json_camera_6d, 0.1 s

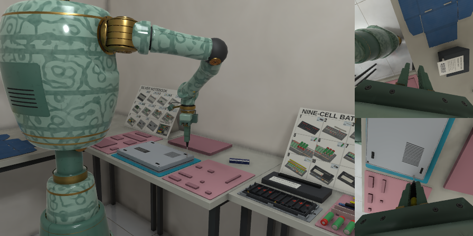R 44 92 1338, -1 97 22, 25 -21 94, 12. L -642 -37 1507, -1 97 23, -25 -23 94, 22. Base. Camera 506, 1 -97 -22
{"right": {"position": [0.044, 0.092, 1.338], "rotation": [-0.968, -0.067, 0.243, 0.252, -0.214, 0.944], "gripper": 0.012}, "left": {"position": [-0.642, -0.037, 1.507], "rotation": [-0.969, 0.050, -0.244, -0.249, -0.225, 0.942], "gripper": 0.022}, "base": [0.000, 0.000, 0.000]}

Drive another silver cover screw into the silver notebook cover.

{"right": {"position": [0.044, 0.092, 1.339], "rotation": [-0.967, -0.069, 0.246, 0.256, -0.212, 0.943], "gripper": 0.000}, "left": {"position": [-0.642, -0.038, 1.507], "rotation": [-0.969, 0.050, -0.244, -0.249, -0.225, 0.942], "gripper": 0.022}, "base": [0.000, 0.000, 0.000]}
